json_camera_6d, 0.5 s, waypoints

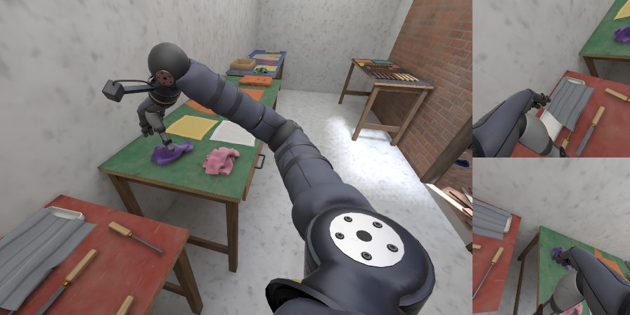R -210 -48 513, 0 80 60, -75 -40 53, 96, tips 15 -12 123, 21 106 124, 4 106 125, -13 107 122, -28 104 102. L -488 142 314, 0 80 60, 75 40 -53, 96, tips 15 12 123, 21 -106 124, 4 -106 125, -13 -107 122, -28 -104 102. Base. Head -49 37. Camera 1430, 0 -80 -60
{"right": {"position": [-0.210, -0.048, 0.513], "rotation": [-0.660, 0.454, -0.599, -0.751, -0.397, 0.527], "gripper": 0.096, "thumb": [0.015, -0.012, 0.123], "index": [0.021, 0.106, 0.124], "middle": [0.004, 0.106, 0.125], "ring": [-0.013, 0.107, 0.122], "little": [-0.028, 0.104, 0.102]}, "left": {"position": [-0.488, 0.142, 0.314], "rotation": [0.659, -0.455, 0.599, 0.752, 0.396, -0.527], "gripper": 0.096, "thumb": [0.015, 0.012, 0.123], "index": [0.021, -0.106, 0.124], "middle": [0.004, -0.106, 0.125], "ring": [-0.013, -0.107, 0.122], "little": [-0.028, -0.104, 0.102]}, "base": [0.000, 0.000, 0.000], "head": [-0.850, 0.648]}

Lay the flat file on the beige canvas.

{"right": {"position": [-0.210, -0.048, 0.512], "rotation": [-0.660, 0.454, -0.599, -0.751, -0.398, 0.526], "gripper": 0.096, "thumb": [0.015, -0.012, 0.123], "index": [0.021, 0.106, 0.124], "middle": [0.004, 0.106, 0.125], "ring": [-0.013, 0.107, 0.122], "little": [-0.028, 0.104, 0.102]}, "left": {"position": [-0.488, 0.142, 0.314], "rotation": [0.659, -0.454, 0.599, 0.752, 0.397, -0.526], "gripper": 0.096, "thumb": [0.015, 0.012, 0.123], "index": [0.021, -0.106, 0.124], "middle": [0.004, -0.106, 0.125], "ring": [-0.013, -0.107, 0.122], "little": [-0.028, -0.104, 0.102]}, "base": [0.000, 0.000, 0.268], "head": [-0.850, 0.648]}
